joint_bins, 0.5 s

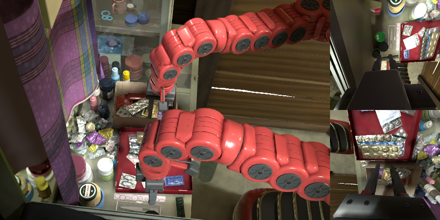R joints 25 28 -26 3 -5 -33 115, 682 -31 101, 4 0 -100, 100 2 4, 30. L joints 55 34 -29 2 11 -35 11, 668 274 189, 0 0 -100, 10 -99 0, 20. Torso joints 729. Camera 661 703 1112, 0 -60 -80, -99 -9 7

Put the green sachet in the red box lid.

111 132 145 122 136 133 115 96 129 128 127 128 128 128 128 65 129
